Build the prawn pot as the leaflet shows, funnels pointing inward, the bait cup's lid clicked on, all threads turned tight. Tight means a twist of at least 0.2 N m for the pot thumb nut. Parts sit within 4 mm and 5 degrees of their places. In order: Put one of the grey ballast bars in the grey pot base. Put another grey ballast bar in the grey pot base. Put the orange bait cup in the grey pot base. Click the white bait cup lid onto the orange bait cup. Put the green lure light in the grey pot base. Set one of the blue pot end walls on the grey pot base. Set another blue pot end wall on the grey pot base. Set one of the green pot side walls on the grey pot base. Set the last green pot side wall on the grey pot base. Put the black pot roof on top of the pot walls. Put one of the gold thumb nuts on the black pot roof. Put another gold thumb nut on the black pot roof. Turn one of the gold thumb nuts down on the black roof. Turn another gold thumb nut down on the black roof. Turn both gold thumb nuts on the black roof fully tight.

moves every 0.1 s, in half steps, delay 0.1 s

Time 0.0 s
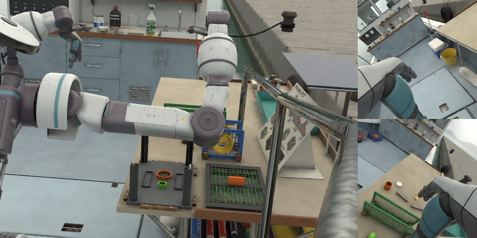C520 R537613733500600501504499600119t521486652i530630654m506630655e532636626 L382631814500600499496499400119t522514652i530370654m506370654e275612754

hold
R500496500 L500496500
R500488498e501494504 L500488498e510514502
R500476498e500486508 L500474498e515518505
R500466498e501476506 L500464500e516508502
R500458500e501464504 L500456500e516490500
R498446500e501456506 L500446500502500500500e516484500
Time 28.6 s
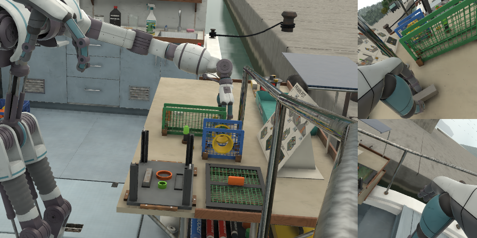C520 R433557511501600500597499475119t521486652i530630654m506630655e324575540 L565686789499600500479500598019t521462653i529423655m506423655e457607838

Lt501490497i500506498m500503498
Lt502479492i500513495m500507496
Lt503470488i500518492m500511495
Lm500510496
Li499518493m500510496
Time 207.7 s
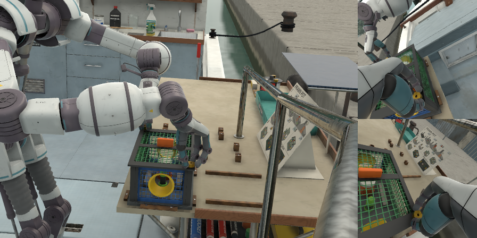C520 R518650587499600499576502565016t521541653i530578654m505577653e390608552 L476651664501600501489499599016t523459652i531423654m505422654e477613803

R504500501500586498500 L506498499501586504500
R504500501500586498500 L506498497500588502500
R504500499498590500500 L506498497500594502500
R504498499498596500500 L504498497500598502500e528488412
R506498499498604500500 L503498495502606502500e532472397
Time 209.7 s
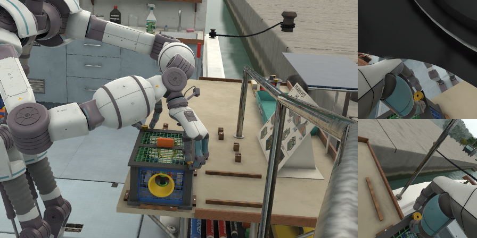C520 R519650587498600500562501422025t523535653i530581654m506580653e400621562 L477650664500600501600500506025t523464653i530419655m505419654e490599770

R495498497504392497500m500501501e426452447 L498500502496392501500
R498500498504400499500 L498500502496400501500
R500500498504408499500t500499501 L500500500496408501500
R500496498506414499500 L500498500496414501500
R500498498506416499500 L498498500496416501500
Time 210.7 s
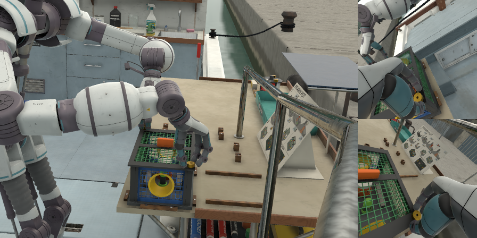C520 R518649586501600499574500567027t522534654i530582654m506582654e391610553 L476650664498600501489499599027t522466653i530418654m506419654e478612803

R504496497502396502500 L499498496500398498500
R502502498500388502500t500502499m500499500e615468556 L499502496499390496500
R504504499500384502500t500506500i499500500m500496500 L501504496501384496500t500496500i499504500m500504500
R504500499500386502500i500501500m500495500 L501504496502386498500
R502500502499454504500m500495500e552480532 L500502498502454498500i500504500m500504500e503518445
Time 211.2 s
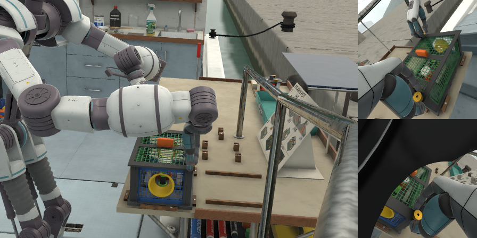C520 R519650586502600501494500600025t522536653i530582654m506581654e414606565 L476651664498600499415499553026t521466653i530419654m506419654e475628788

R498500502499544504500t500501499i500497500m500500499 L498502500502542498500t500497500i500503500m500503500
R494498499498602502500t500506498i500494499m500500499 L499498506501600496500t500501500i501500500m500499500
R492500503500614500500t501511496i500490498m500498499e383526432 L495498505500614498500t500493499i500503499m500501500
R496498503500608498500t501512496i500490497m500497499 L499498504498608500500t500488497i500507498m500502499
R500498502502602498500t502513496i499490497m500494498 L505498503498602502500t501485496i499510497m500505498
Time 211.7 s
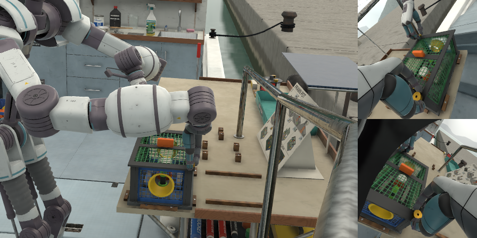C520 R518650586500600499521501598018t521541652i530580654m506578654e408608561 L475651664500600501432499573020t522463653i530422655m506422654e476624794

R500500502502598498500 L505500503498596502500i499510497
R500500502502594498500 L504498501498592502500t500487496i499511497m500505498e515450520
R500500502501588496500t502513496 L506498501498588502500e520452501
R502500502499586496500e456526493 L506498501498586502500
R502500502500586498500 L506500501498586502500
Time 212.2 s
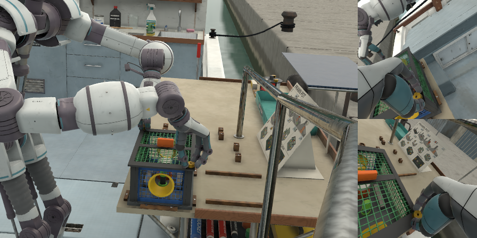C520 R518650587499600500586501550016t521541652i530579654m505577654e388608551 L476651664500600501508499600016t523460652i530424654m506424654e478612802

R502500502500588498500 L506500499500586502500
R504500501498590498500 L506498499500590502500
R504498501498594498500 L506498497500596502500t498488497i500510497m501504499
R504498499498600500500 L506500497500604502500e530476402
R506500499498610500500 L505500495502614500500t498489497i500509497
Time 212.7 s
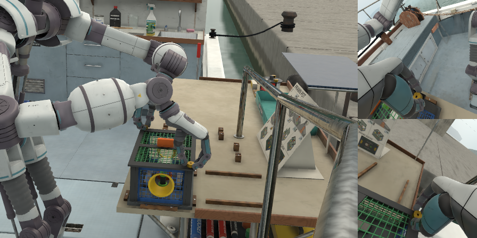C520 R518650587499600500597501476016t522541652i530579654m505576654e386614553 L476651665500600499574501567015t523460652i530424655m506424654e483611789

R506498499498618500500t501508498i500495499m500498499 L505498495502620500500t499493498i499505498m500502499e528464378
R506500497496624501500t500502500i500499500m500501500 L503500493502624500500t500499500i499501500m500501500
R506498497496608503500t500500499i500501500 L503498493502608500500t501501500i500499500m499500500
R504498499496564503500t500501499i500502500m500502500 L501500494502564500500t500501500m500499500
Rt501501499i500502500 L500500498504524499500i500500499
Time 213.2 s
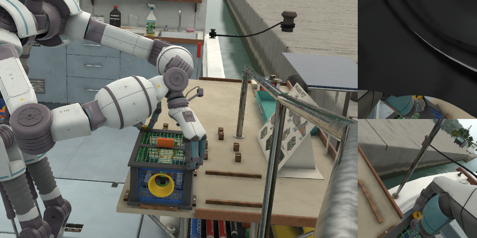C520 R519650587501600502543501410018t521538653i530578654m505576653e406623567 L477651664499600498599501483017t524461653i530422655m506423654e489604763

Rt501501500i500502500m500502500 Lt499501499m500498499
Rt501501500i500502500m500502500 Lt500503500i499499500m500497500
Rt501501500i500501500 Lt500503500i500498500m500497500
R500502500500488502500t501500500m500501500 L500500498500488500500t500503500m500498500e506478511
R497500496500450502500i500499500 L497498496500450500500t499501500i500497500e508466545
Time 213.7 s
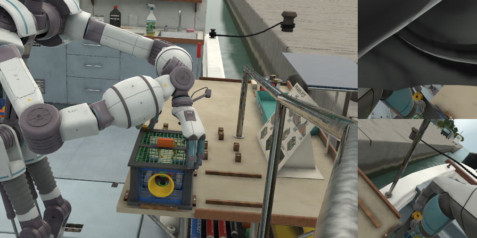C520 R519650587500600501526501403023t521537653i530581654m505579653e409624569 L477651664499600500594501466023t523464653i530420655m506420654e489604759

R495496495500414500500 L498494498500414498500t499501500i500498500m500499500
R491496495502394500500t500501499 L496496501500394500500
R492498499502392500500e408466436 L496498503498390500500
R498498498504392499500 L500498502496392501500t499501500m500499500
R500500500504396499500e436458456 L502498502496396501500
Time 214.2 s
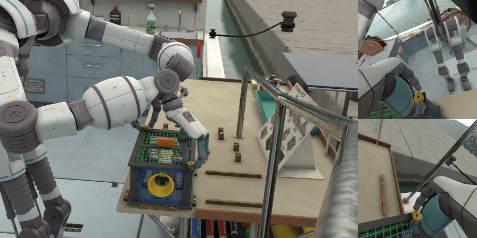C520 R519650587498600499574501433023t522536653i530580654m505580653e393618557 L476650663500600502598500522027t522466653i530418654m506418654e488602776

R500500498504402497500 L500500502496402501500
R500498498504408497500e472468478 L500498502496408501500
R500498498504432497500t499501500 L498498502496432501500
R502498500504466499500t499500500 L500498500496466501500
hold
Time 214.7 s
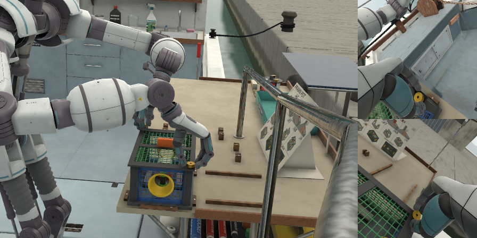C520 R519649586500600498599500515022t522537652i530581654m505580653e384610550 L476650664499600501545499590028t522466653i530418654m506418654e483602797

hold
hold
Rt500500501
hold
R498498500 L498500502
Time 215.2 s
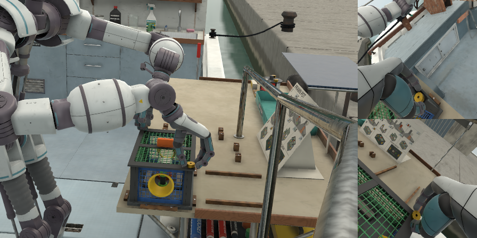C520 R519650586500600500598500519023t521537652i530581654m505580653e385610550 L476650663499600500541501591028t522466653i530418654m506418654e483602798

R498498500
hold
L500500500
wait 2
R500502500i500498499 L500502500
R500504500t500501500i500501500m500500501 L502504500t500499500i500501500m500501500
R500504500t500504500m500497501 Lt500496500i500504500m500504500
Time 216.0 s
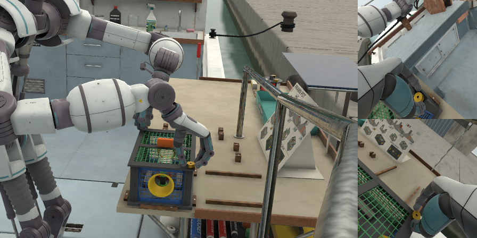C520 R518649586500600500598500519023t521537653i530581654m505580653e384610550 L476650664499600500541501591028t522466653i530418654m506418654e483602799

Ri500503501 L500502500
Rt500499500m500495500 Li500505500m500504500
Rt501504499i500498500m500500499 Lt500497500i500505500m500504500
Rt501514496i500491498m501498498 Lt500501500i500501500m500499500
Rt502519495i500487497m501496498 Lt500494498i500504498m500501499
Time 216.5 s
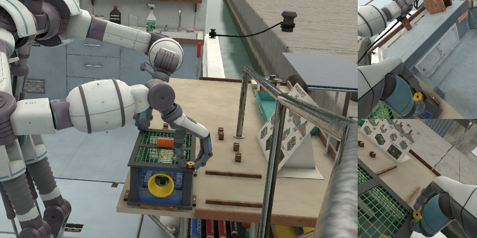C520 R518650586500600500598500519020t521538653i530583655m505576654e384610550 L476651664499600500541501591020t522463653i530422655m506423654e483603799

Rt501513496i500492498m500497499 Lt501488497i500507497m500502499
Rt502515495i500491497m500497499 Lt501486496i500509497
Rt502517495i499489497m500496499 Lm500503500
Rt502520493i499488496 Lt502487497i499509498
Rt503522492i499486496m500495498 Lt502485496i499511497m501503499
Rt503524492
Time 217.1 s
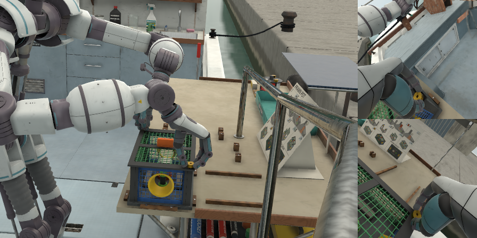C520 R518650586500600500598500519016t521541653i530580654m506574653e384610550 L476651664499600500541501591017t521461652i530423654m505425654e483603799

Lt502482495i499513496m500504498
R502500500502510498500 L502500498502510500500t502484495i499512496
R504500499502530498500 L502500498502530500500
R504500499500548500500 L502502498500548500500t502482495i500514496
R504500501500554500500 L502502498500554500500t502479493i500516495m501504498
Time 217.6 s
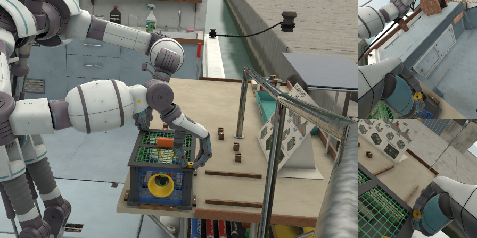C520 R518650586501600500599499511015t521542653i530580654m505574653e383611550 L476651664500600500548500587016t522460652i530423654m505426653e483603797

R504500501500556500500t503522492 L502500498500556500500t501476492i500517494m501505498
R504500499500554498500 L502500498500556500500t501477492
R504500499498554500500e527510514 L502500498500556502500t501478492
R504500499498554500500 L502500498502554502500t501478493
R504500499498556500500 L500502498502554500500e515490443
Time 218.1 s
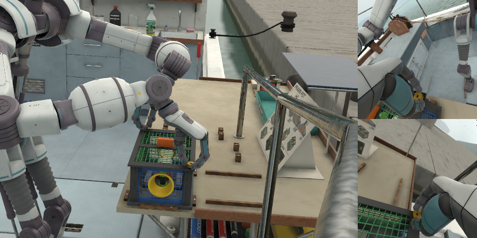C520 R518650587501600501595500470015t521541653i530580654m505574653e387614553 L477651664500600499580501560015t523460653i531423654m506426653e486604786

R504500499498556500500 L500502498502556500500
R504498497498556500500 L500500498502556500500t501479493i499515495m500504498
R506498497498556500500 L500500498502556500500
R504498497498556500500t505522493i500487496m501497499e550510530 L500500498500554500500t501480493i499514495
R504498497498554500500 L500500498500554500500t501481494
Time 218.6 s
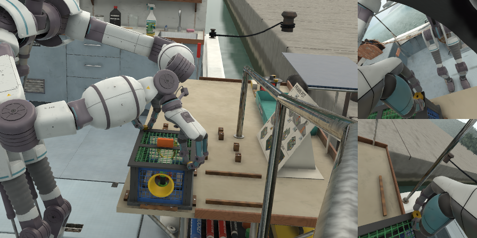C520 R518650587500600501571501430015t520541653i530579654m505574653e396618559 L477651664500600500598501518015t522460653i531423654m506426653e489603772

R504498497498554500500 L500500498502554500500t500481494m501503499e507480446
R504500497498556500500 L499502496502556500500t499480494i499515495e512458447
R504498497498546500500 L500500498502544500500e511450460
L500500498502524500500
R501498496498508502500t507521493i499489497
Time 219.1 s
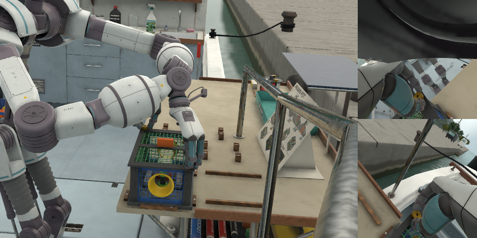C520 R518650587501600501529501404015t519541653i531579654m506574653e407621567 L477651663499600500595500469015t525460653i530423655m506427653e491596760

L500502500500502500500t497482494
hold
hold
R500500498500500500500t508521493 Lt496483494i499514495
hold
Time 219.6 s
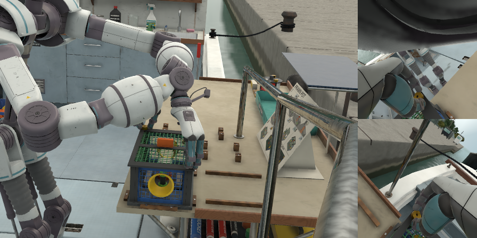C520 R518650587500600501526501404016t519541653i531579654m506574653e408621567 L477651663499600500594500466015t525460653i530423655m506427653e491595760

Ri499489496
R502500498
R500500500500500500500
Lt495483494
hold
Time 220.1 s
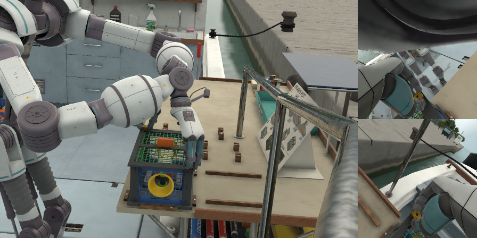C520 R518650588500600501527501404015t521541653i530580654m506574653e408621567 L477651663499600500594500466015t525460653i530422654m506427653e491595760

hold
Rt507519494 Lt495484495i500514496
R502500498t503509497i499494498m500498499 L500500498t497492498i500507498m500501500
R503498495t499500500i500500501m500501500 Lt501500500i499500500m500499500
R503496495500472500500t500499500i500501500 L500500498500490500500t500501500i500499500
R503494495500428500500m500501500 L500496500500474500500m500499500
R499496496500394500500t501500500i500501500m500501500e408466432 L500496500500464500500t499501500i500499500m500499500
R497496496502380498500i500503500m500502500 L500496500500460500500t499501500m500498500
